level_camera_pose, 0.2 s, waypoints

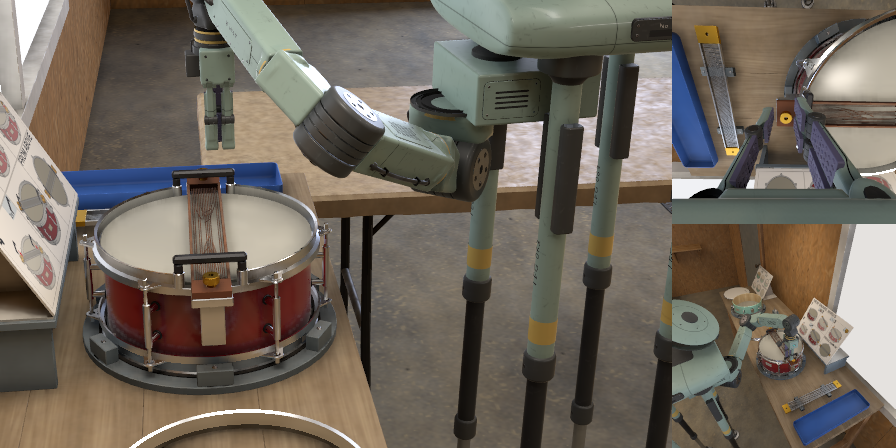R -180 598 1676, 1 100 0, 15 0 -99, 26. Base. Camera 1658, 0 41 91, 100 -1 0
R455650669501600500515500401026 B500500500

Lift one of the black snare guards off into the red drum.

R451651661500600500514500401026
